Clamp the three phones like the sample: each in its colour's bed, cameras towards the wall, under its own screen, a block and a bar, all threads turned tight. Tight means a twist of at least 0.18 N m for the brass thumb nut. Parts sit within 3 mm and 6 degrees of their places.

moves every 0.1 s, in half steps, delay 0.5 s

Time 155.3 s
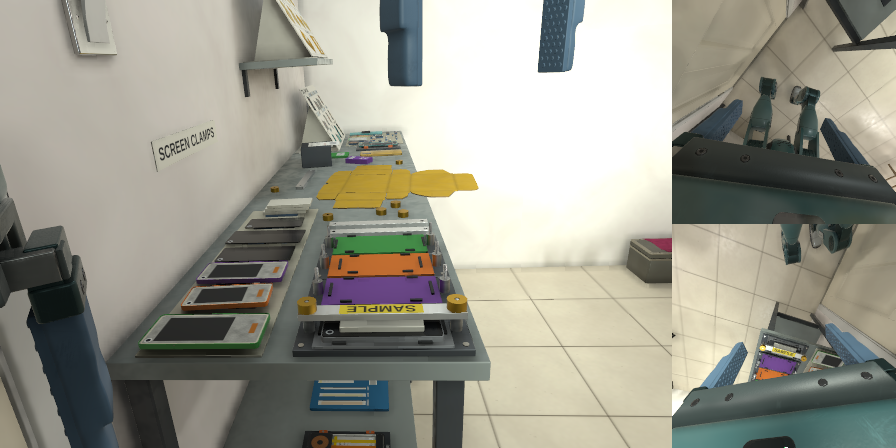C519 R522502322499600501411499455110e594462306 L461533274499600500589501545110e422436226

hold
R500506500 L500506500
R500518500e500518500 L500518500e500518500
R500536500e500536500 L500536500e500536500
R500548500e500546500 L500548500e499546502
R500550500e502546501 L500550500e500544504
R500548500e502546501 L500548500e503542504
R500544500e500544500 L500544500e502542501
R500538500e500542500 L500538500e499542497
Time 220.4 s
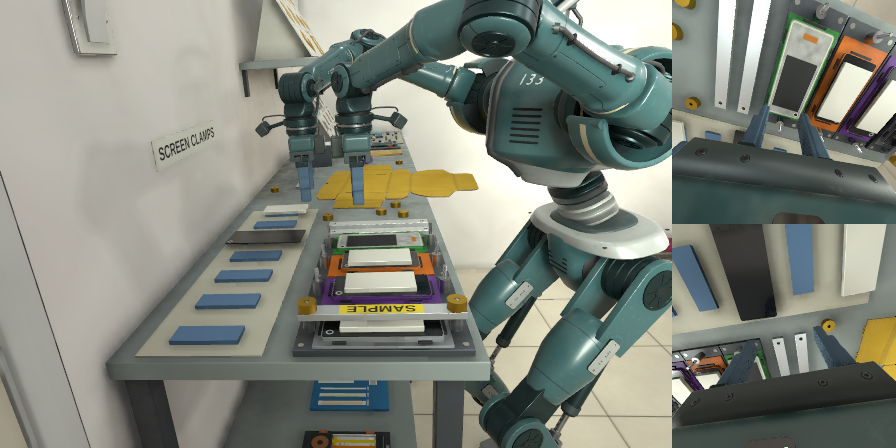C519 R474564478501600500503500600079e515494538 L506560458500600499500499400040e546487398

R495530493 L505500534
hold
hold
hold
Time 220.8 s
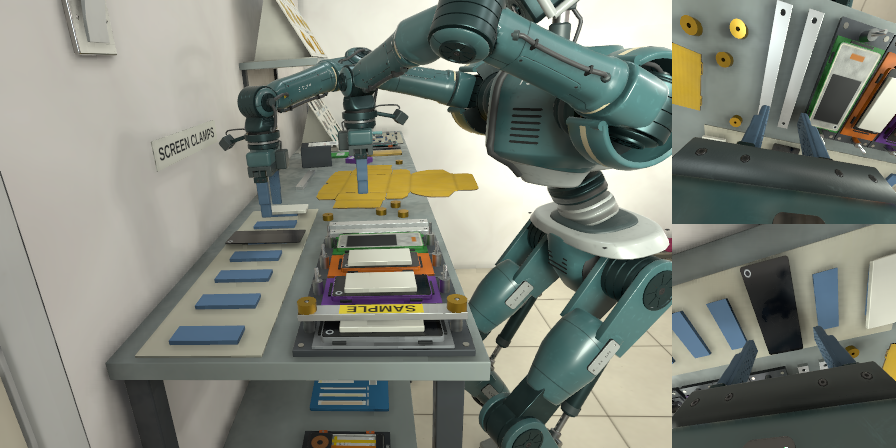C519 R458570471501600500510500599079e512505521 L509561479500600500493500400040e542489414

hold
R500508500 L501518498500502500500
R500518500500502500500 L504536497
R502526501 L504550497
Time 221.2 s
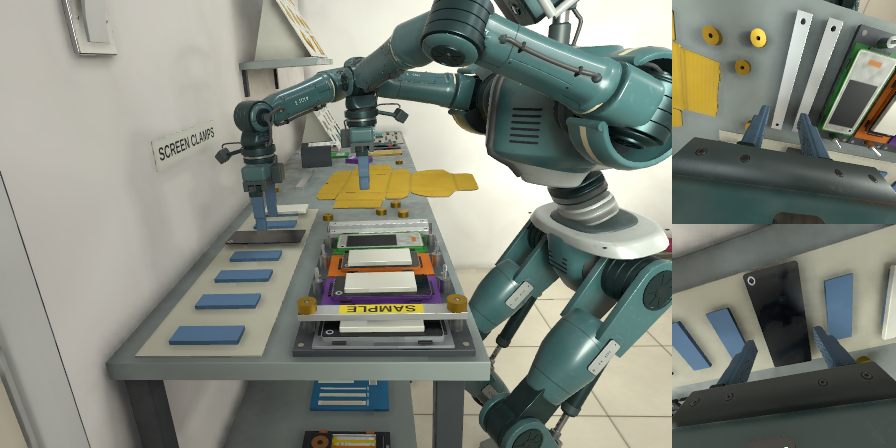C519 R457574470500600500510500599079e512507520 L510561483500600500493500400040e542489418

R502526501 L502554501502500501500e493518505
R500524500 L502556501
R500522500 L500556500
R500518500 L499552497
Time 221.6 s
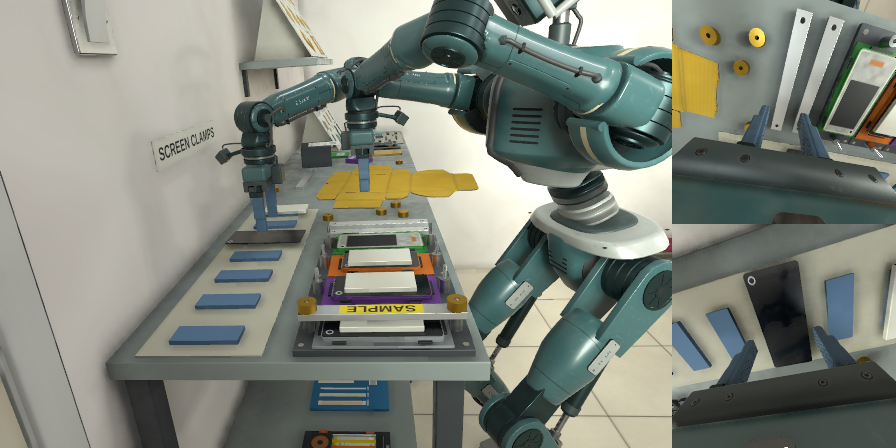C519 R457575470500600500511500599079e512508520 L510564483500600500492500400040e542490418

R500512500 L500544500
L500532500
L500522500
L500512500
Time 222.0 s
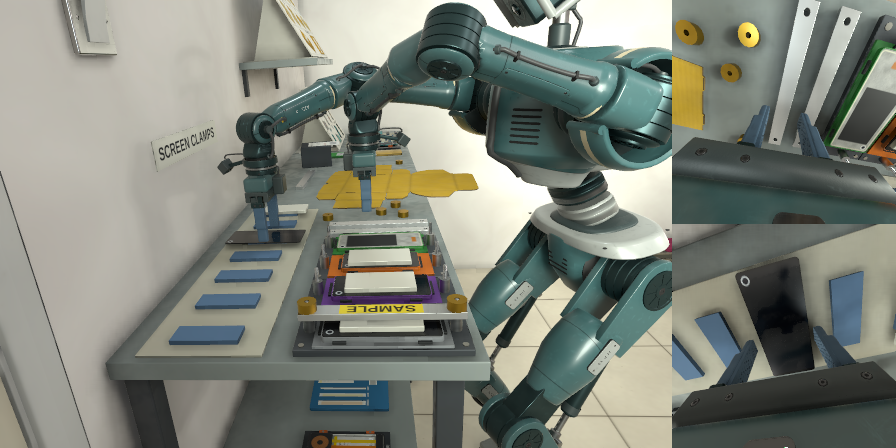C519 R457581470500600500511500599079e511511520 L511577483500600500492500400040e539496419

R500500500
hold
R500500500500500500487 L500498500500500500470
hold
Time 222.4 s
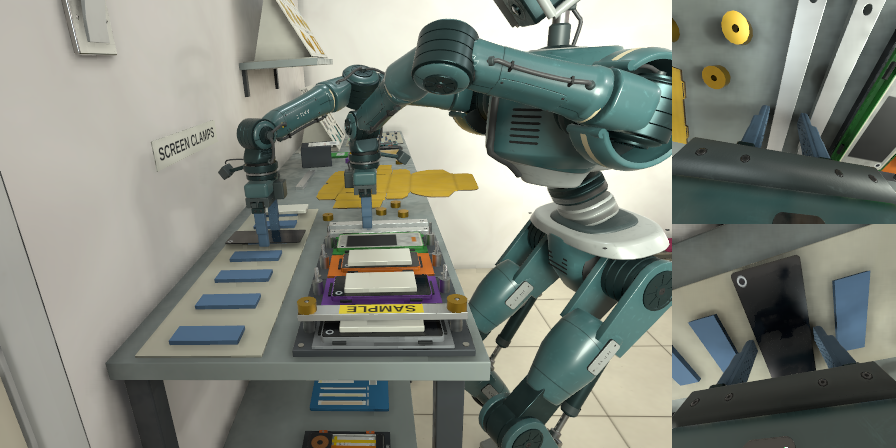C519 R457583470500600500511500599079e511512520 L510584483500600500492500400040e538499420

hold
hold
hold
hold
hold
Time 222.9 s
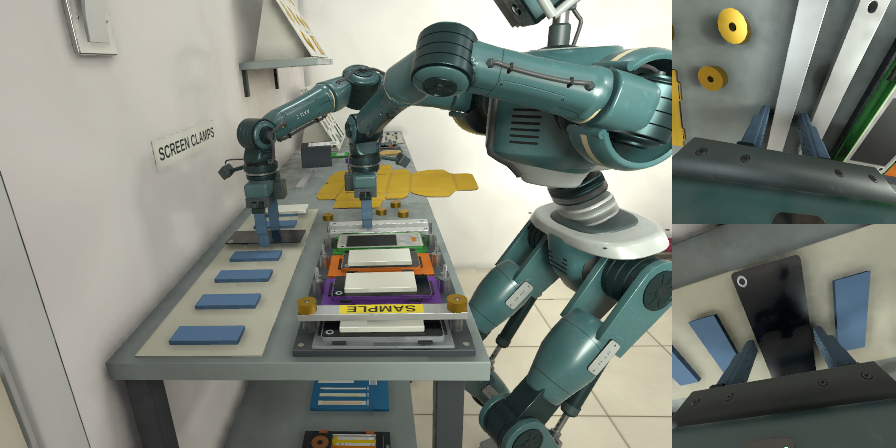C519 R457583470500600500511500599079e511512520 L511585483500600500492500400035e538500420

R500500500500500500494
hold
hold
L500496500
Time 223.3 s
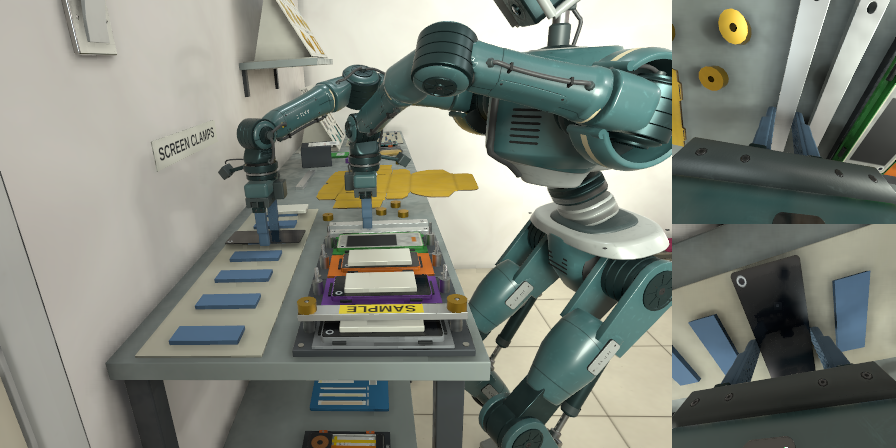C519 R457583470500600500511500599071e511512520 L511585483500600500492500400023e538500420

L500476500
L500448500
L498422495
R500496500 L499410484
R500472500 L497430453
R503444499 L495460423
R515422506 L493484404
R535420516 L492494397
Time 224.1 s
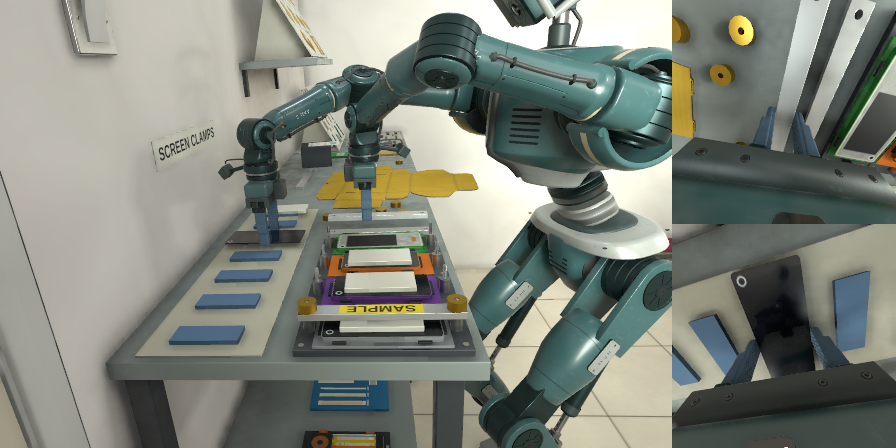C519 R457583470500600500511500599071e511512520 L511578483500600500492500400023e539497419

R564444528501498498500 L492500397e527492422
R590478535 L492500397
R605496536e522446579 L492500397
R608500526 L492500397
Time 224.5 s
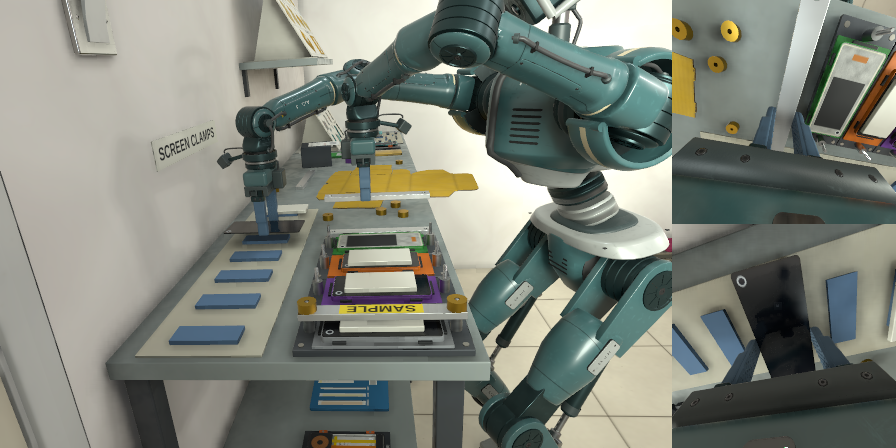C519 R459573470500600500511500599071e512506522 L509565469500600501492501400023e544489405

R611500507501498498500 L491500394
R607502485 L492498397
R601500464 L490498396
R596500448500498500500 L492500397
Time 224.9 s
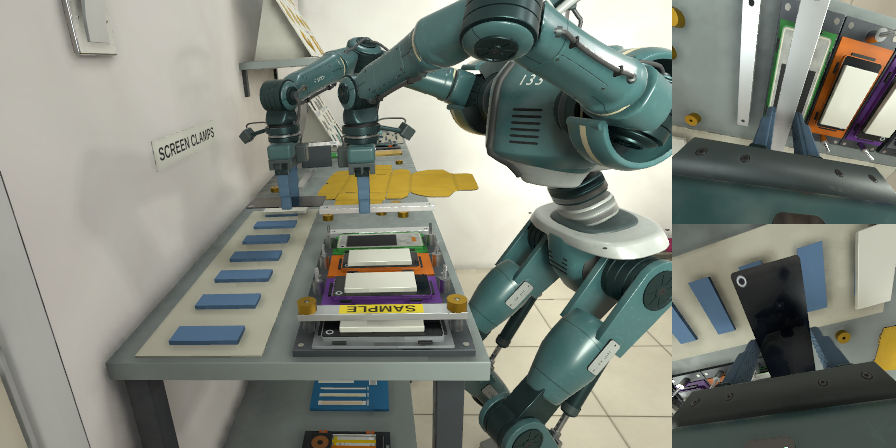C519 R475565477500600500510500599071e515494538 L508565447500600501492501400023e550489388

R590502438 L491500399499500502500
R585506436 L492504402e537510458
R564518450 L494512425
R538530470 L497520453
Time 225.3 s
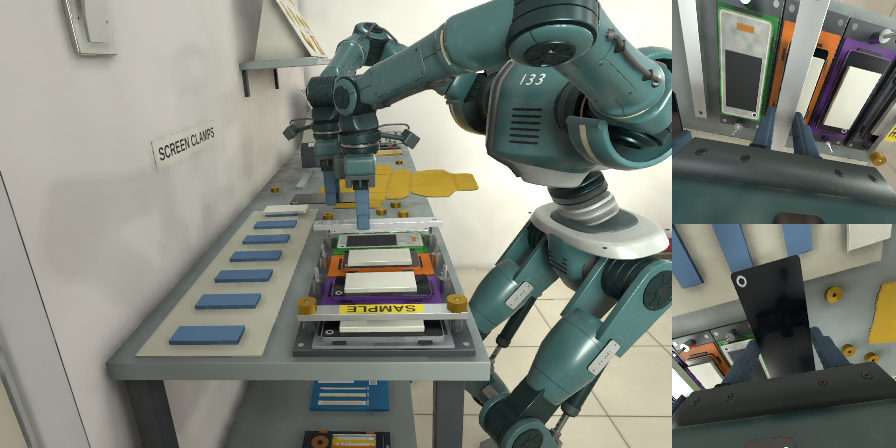C519 R498565474500600500509500600071e519487542 L506565425500600501492501400023e558491374

R514524489 L498516481498500499500
R504508497 L498506495
hold
R500500500
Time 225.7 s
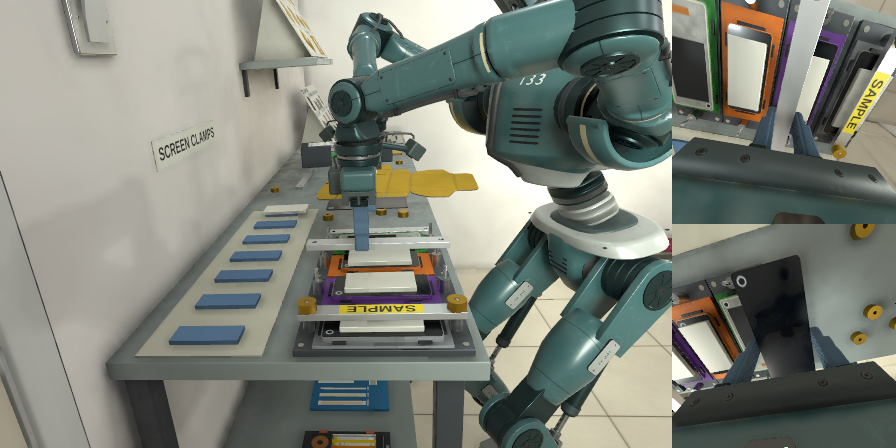C519 R514566463500600500508500600071e520484534 L505566407500600501492501400023e564493366

hold
R500500500
hold
hold
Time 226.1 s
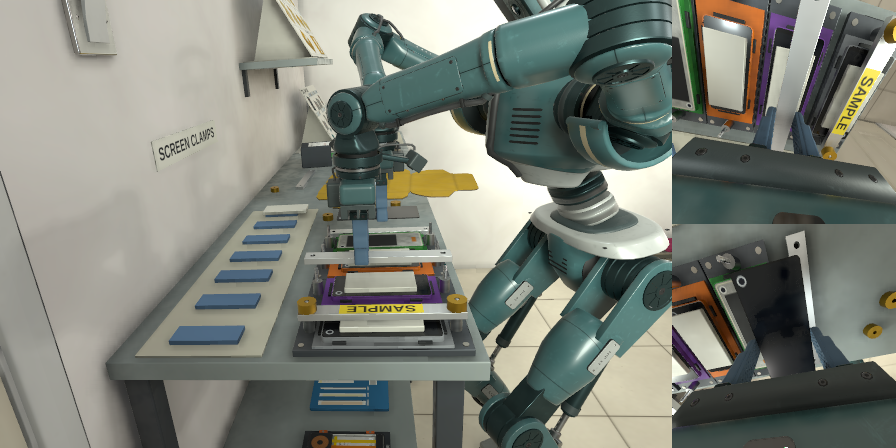C519 R517570460500600500508500600071e519485529 L505568403500600500492500400023e566495364

L502502501
L506504501497500501500
L508508502496500500500
L504508502
L502510501
L500508500
L500506500
L500504500
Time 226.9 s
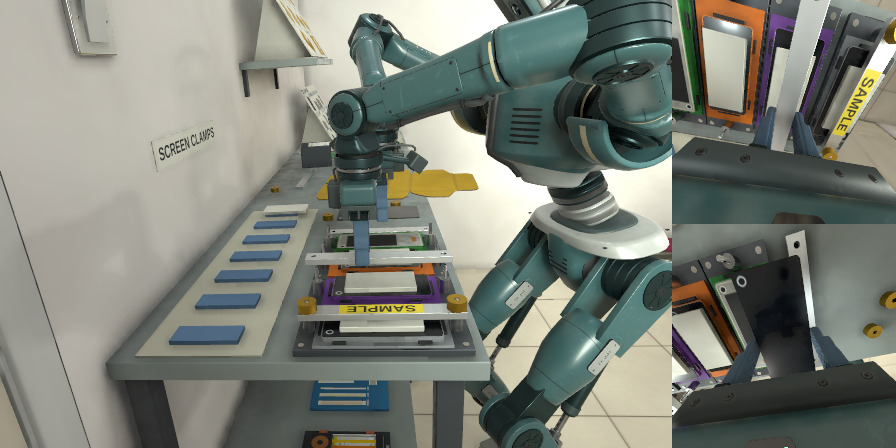C519 R517570460500600500508500600071e519485529 L505569403500600499492499400023e566495364

L500504500
L500506500
L500508500
L500510500
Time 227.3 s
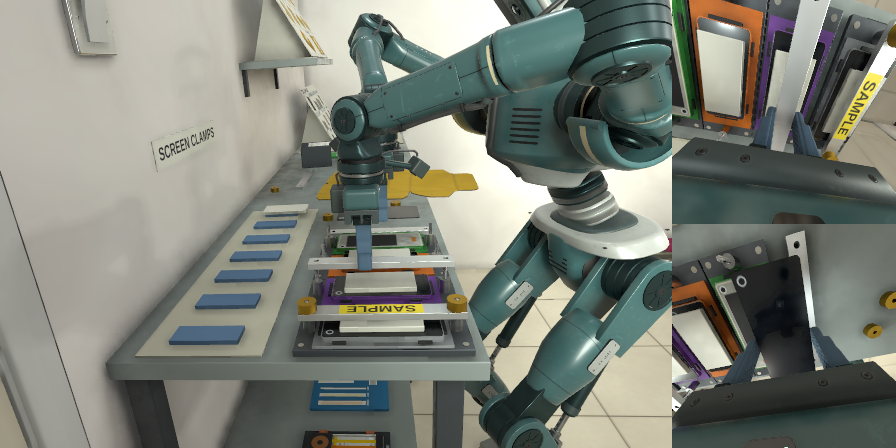C519 R517570460500600500508500600071e519485529 L506571403500600498492498400023e565496364

L502510501
L502510501
L500510500
L500510500
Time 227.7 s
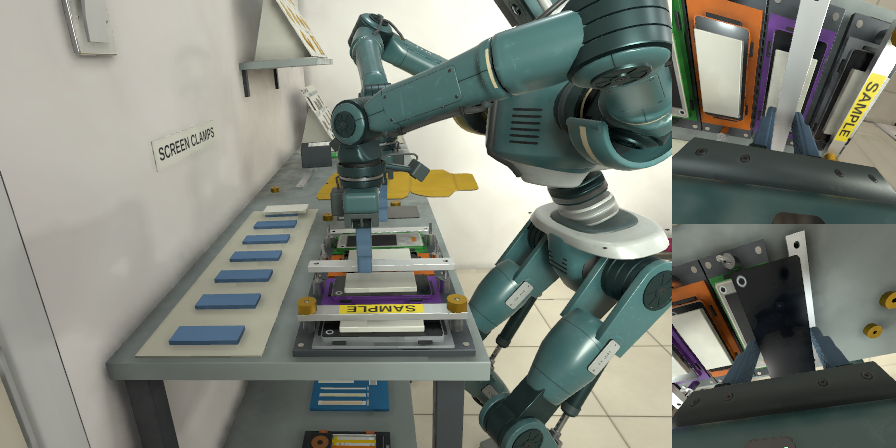C519 R517570460500600500508500600071e519485529 L506572403500600498492498400023e565496364

L500510500
L500508500
L500508500
L500506500
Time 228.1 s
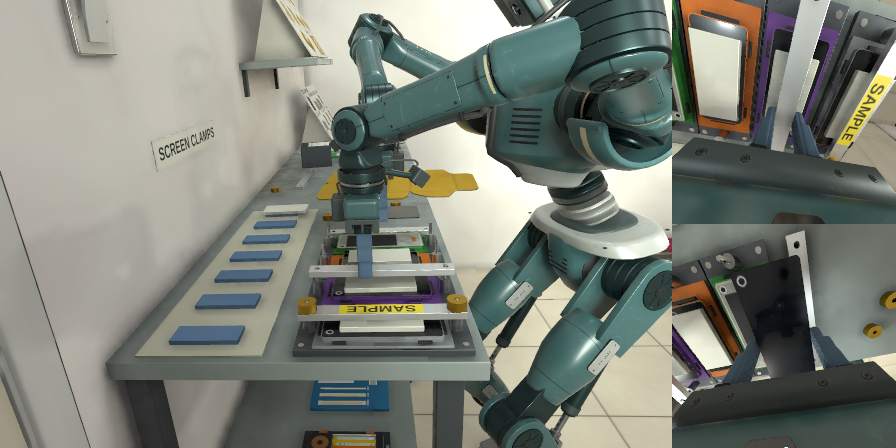C519 R517570460500600500508500600071e519485529 L506574403500600498492498400023e565497364

hold
L500500500
hold
hold
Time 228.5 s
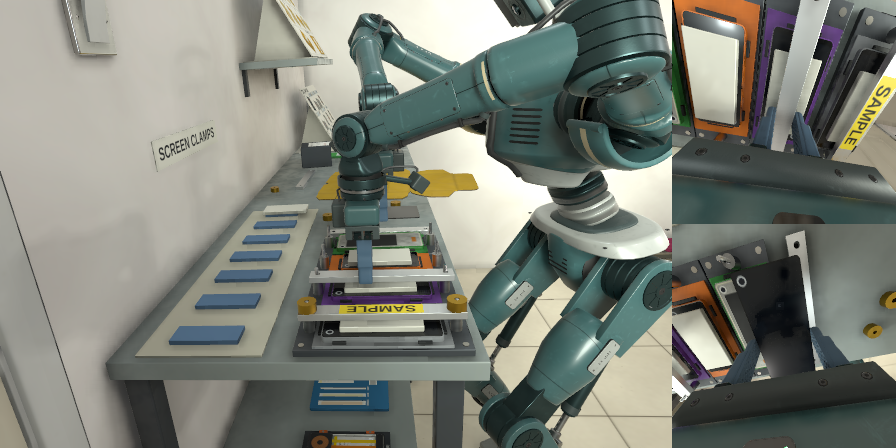C519 R517570460500600500508500600071e519485529 L506577403500600498492498400023e564498364

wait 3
R499506479
R499514459497500501500
R498520452
R499522459
R499522472
R499522484
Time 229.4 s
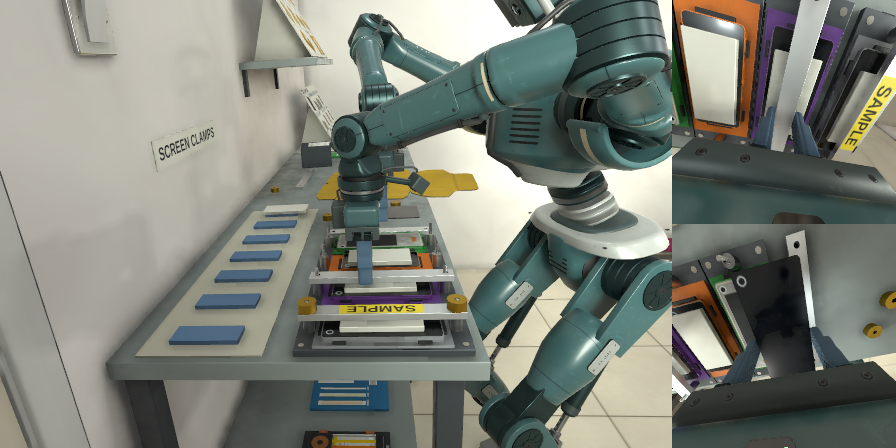C519 R517570460500600500508500600071e519485529 L506577403500600498492498400023e564498364

R499520493
R499520497
R498514499
R500508500
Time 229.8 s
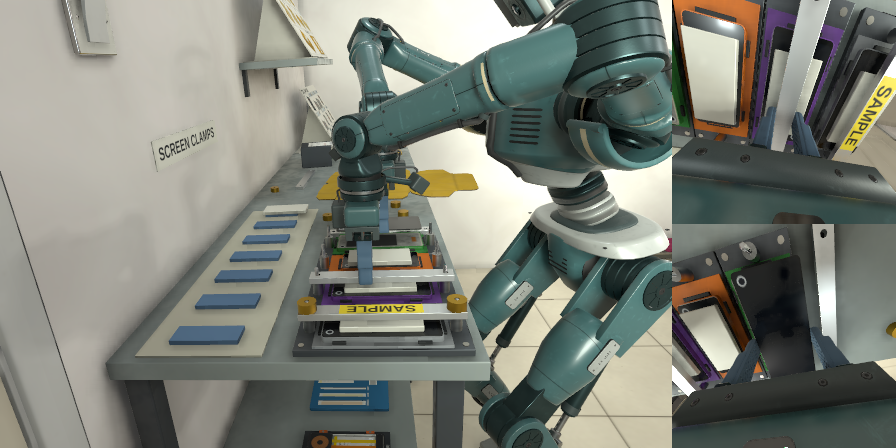C519 R517574451500600499508501600071e518489519 L506577403500600498492498400023e564498364

hold
R502502501500500500510 L500500500500500500512
R500500500500500500507
R500500500
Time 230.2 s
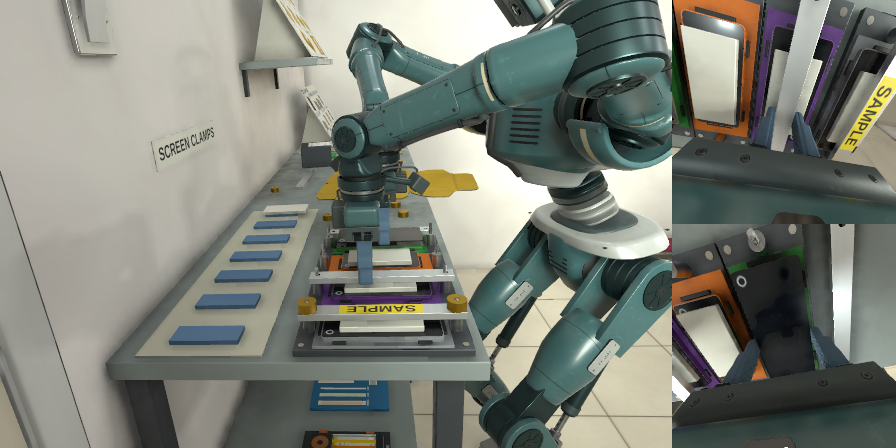C519 R516578450500600499508501600071e518491518 L506577403500600498492498400023e564498364

hold
hold
hold
hold
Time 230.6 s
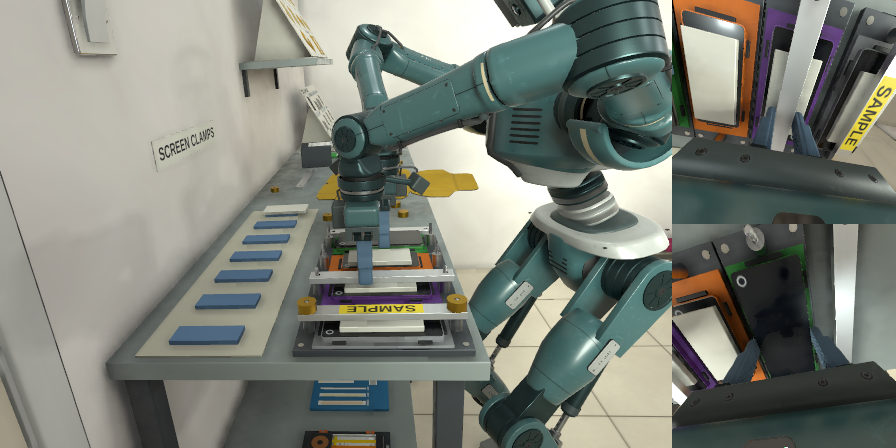C519 R516579450500600499508501600071e518491517 L506577403500600498492498400032e564498364

hold
hold
hold
hold
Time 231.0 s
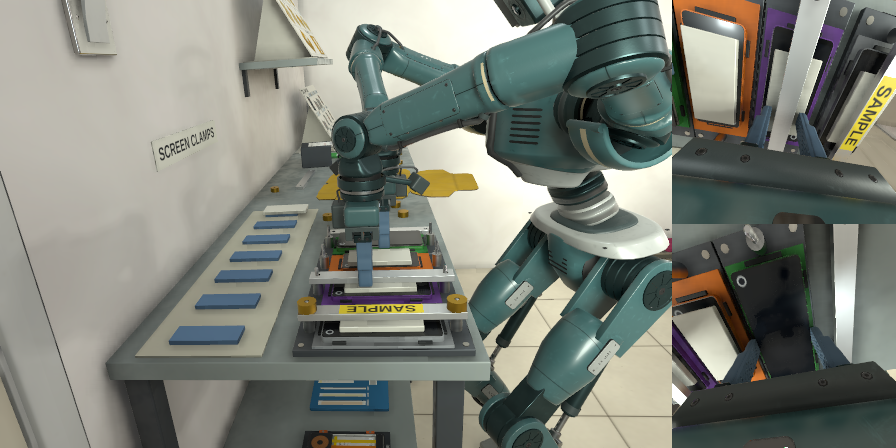C519 R516579450500600499508501600078e518491517 L506577403500600498492498400035e564498364

hold
hold
R500494500
R498490499503500499460
R498492499503500499460
R500498500500500500463
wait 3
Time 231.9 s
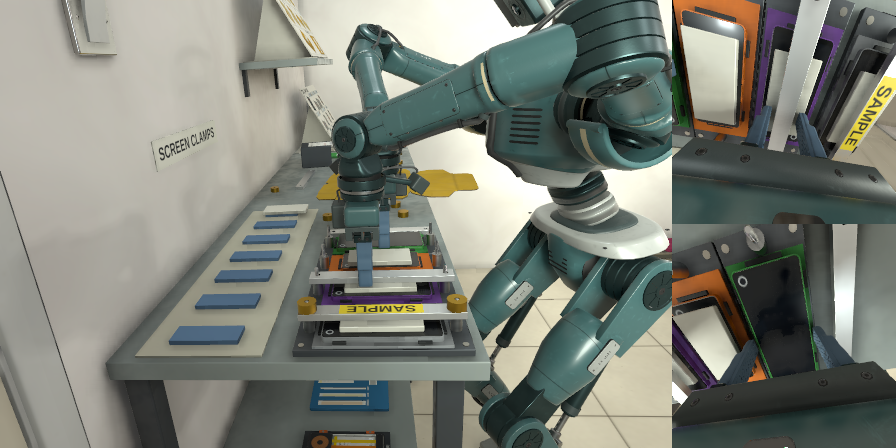C519 R516579450500600499508501600078e518491517 L506577403500600498492498400035e564498364

hold
hold
hold
R500506500
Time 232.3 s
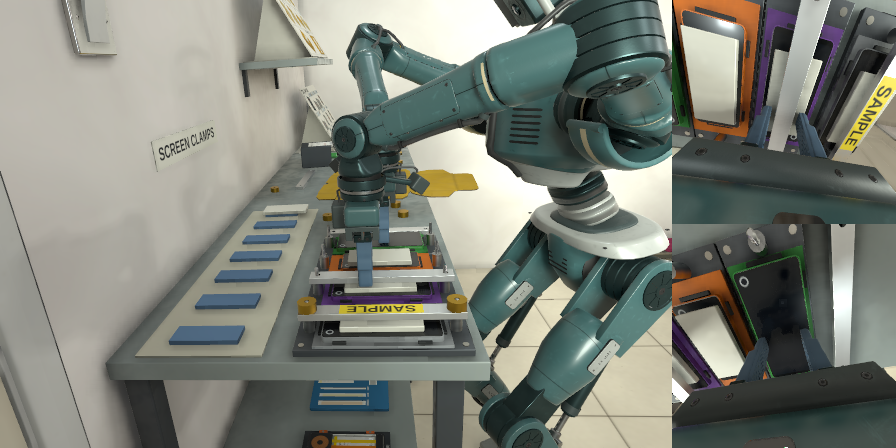C519 R516578450500600499509501600037e518491517 L506577403500600498492498400035e564498364

R499512502
R495512506
R490504511
hold
R498504504
R510504489
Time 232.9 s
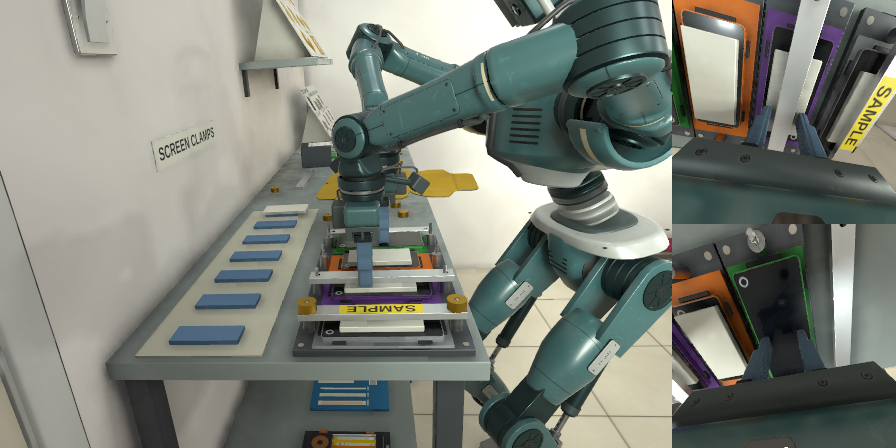C519 R516579450500600500509501600036e518491517 L506577403500600498492498400035e564498364

R517504480
R516504481
R510500489
R505480496501498498500
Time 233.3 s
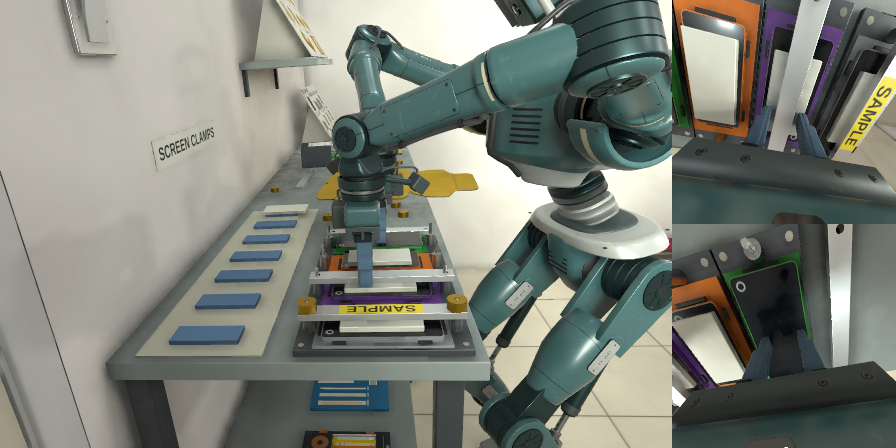C519 R515579451500600499509501600036e517491519 L506577403500600498492498400035e564498364

R499454502501500498530
R485434520500500500500
R472432537 L500496500
R452454559 L499476502
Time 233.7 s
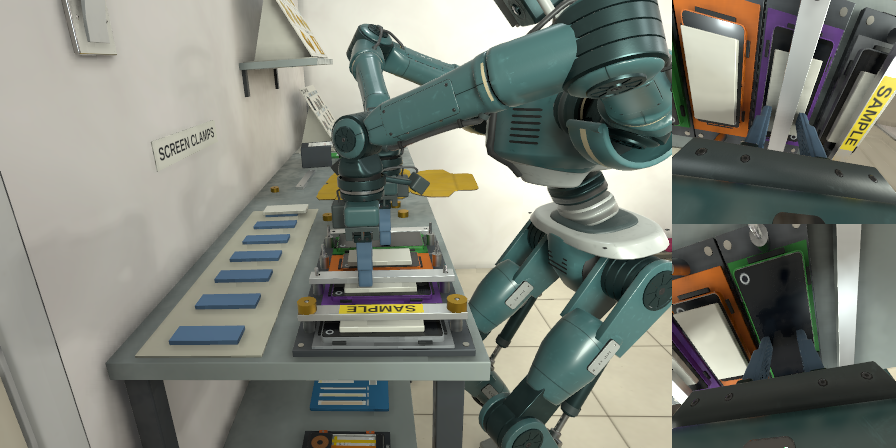C519 R517579448500600499509501600036e518491516 L506577403500600498492498400035e564498364

R442484574 L499452506500500500505
R436498582 L501444534
R436500582 L506450564
R436502582e503506564 L509468588
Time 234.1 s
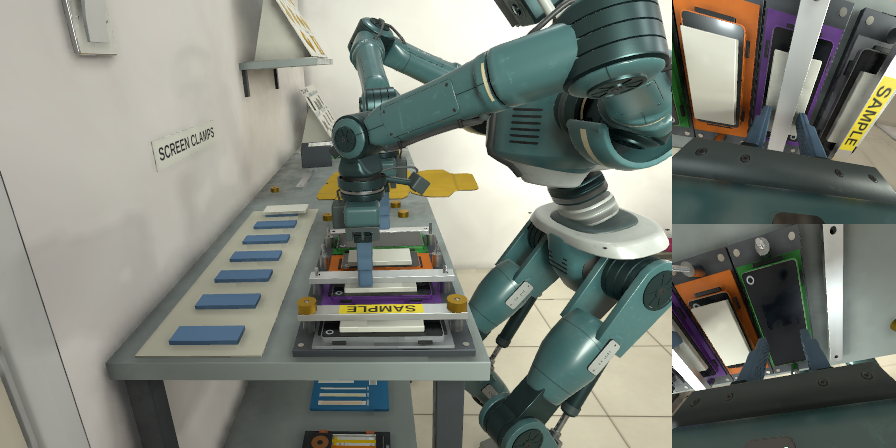C519 R515567452500600500508500600054e519486522 L506577403500600498492498400035e564498364

R437502583 L508484598
R437500580 L508492603503500499500
R436500582 L508494603e464482558
R436500582 L508494603
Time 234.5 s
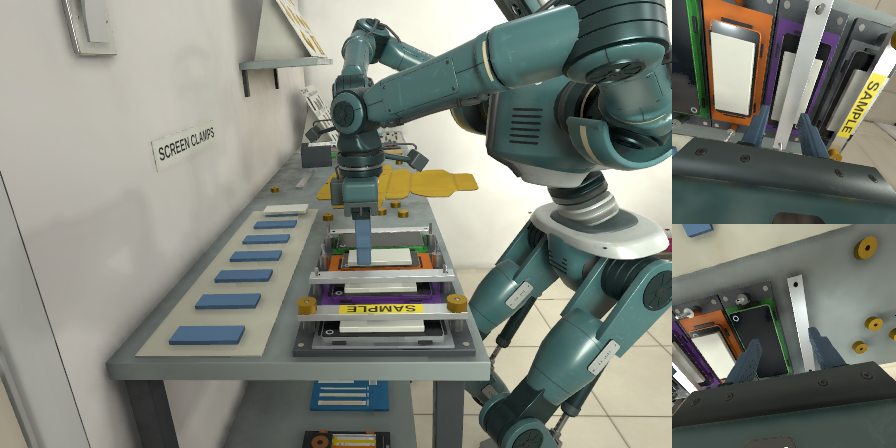C519 R502565468500600500508500600066e518487538 L506566410500600498492498400040e564494366

R436500582 L508494603
R437500580500498500500 L508496603
R437502580 L508494603503500499500
R438508581 L509494601
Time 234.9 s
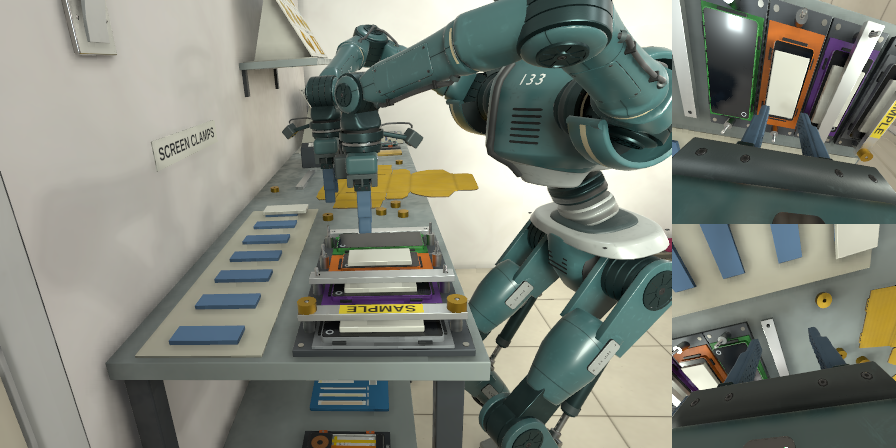C519 R488565485500600500508500600066e519490551 L508564431500600499492499400040e556490377

R444516575 L509494597
R462530548 L506496580
R482540522 L504496558
R495530506 L502498530
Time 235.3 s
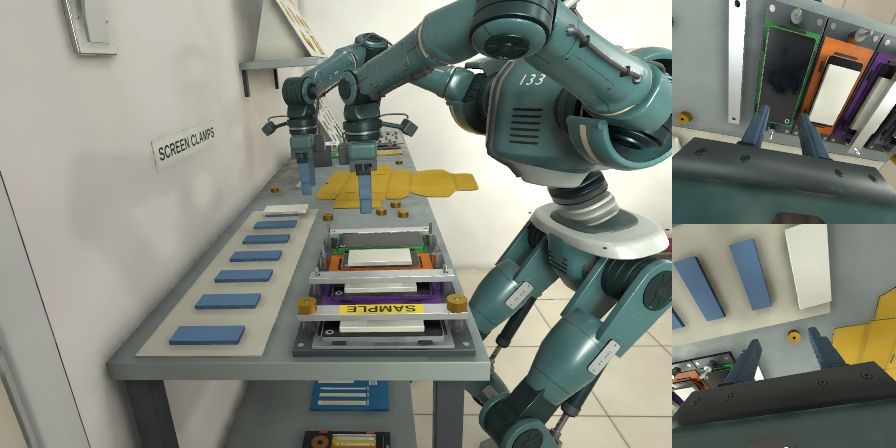C519 R477565501500600499507501600066e521493558 L509563450500600499492499400040e550488389

hold
L500500500
hold
hold
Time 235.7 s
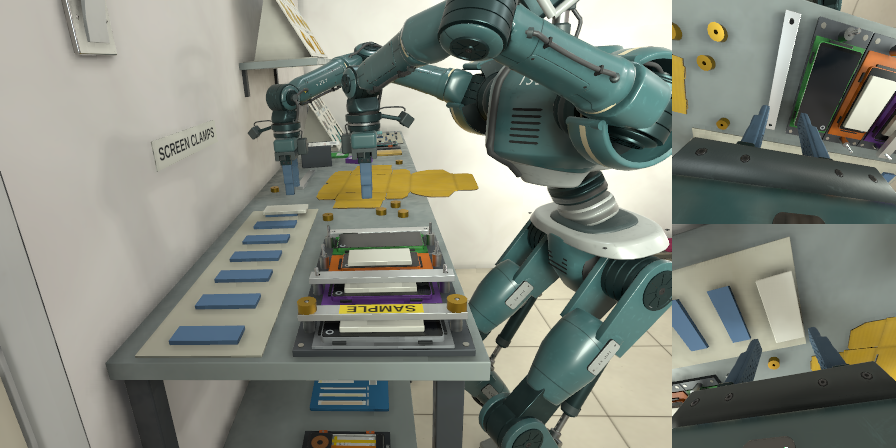C519 R467571514500600500507500600066e520499563 L511561470500600499492499400040e544488406

L498516499
L498534499
L500548500
L500554500e491518504
L500556500502498501500e490518506
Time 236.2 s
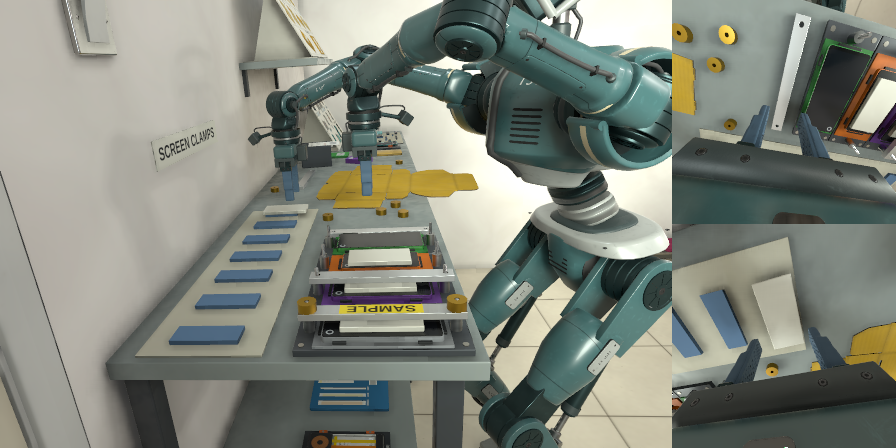C519 R466573514500600500507500600066e520500563 L511561471500600500492500400040e544488407

L500554500
L500550500
L500544500
L500532500
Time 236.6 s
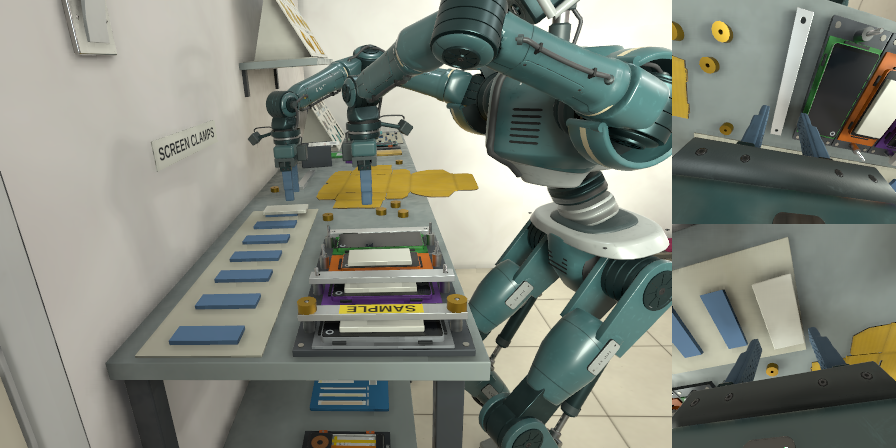C519 R466573514500600500507500600066e520500563 L510569471500600500492500400040e542492408

L500520500
L500510500
hold
hold
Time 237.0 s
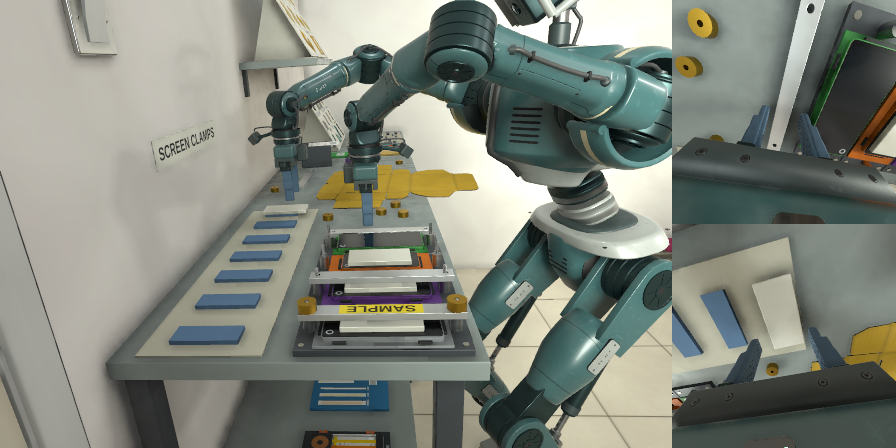C519 R466573514500600500507500600066e520500563 L510580471500600500492500400040e540496409

L500500500500500500469
hold
hold
hold
